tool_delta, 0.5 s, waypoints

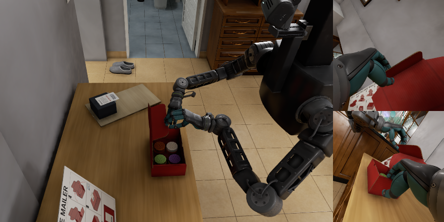R 83 939 978, -12 82 -57, -23 -58 -79, 46, tips 15 21 124, 21 80 126, 4 84 125, -13 78 122. L 47 772 803, -88 46 -6, 46 89 4, 30, tips 14 -24 124, 20 -70 125, 5 -70 125, -13 -70 122. Base. Camera 1017, 3 66 75, 100 -5 0

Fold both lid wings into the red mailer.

R475510445494508546486t500504500i500492499m500486501r500491500 L448512477471523475501t500500500i501500500m499500500r500500500 B500500500
